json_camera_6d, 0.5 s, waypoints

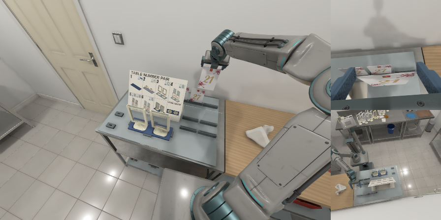R 262 -244 677, 19 3 98, 95 23 -20, 100. Base. Camera 747, 0 -66 -75
{"arm": {"position": [0.262, -0.244, 0.677], "rotation": [0.234, -0.972, -0.018, 0.953, 0.232, -0.196], "gripper": 0.100}, "base": [0.000, 0.000, 0.000]}

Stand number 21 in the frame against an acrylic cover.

{"arm": {"position": [0.162, -0.279, 0.618], "rotation": [0.228, -0.973, -0.028, 0.953, 0.229, -0.200], "gripper": 0.098}, "base": [0.000, 0.000, 0.000]}
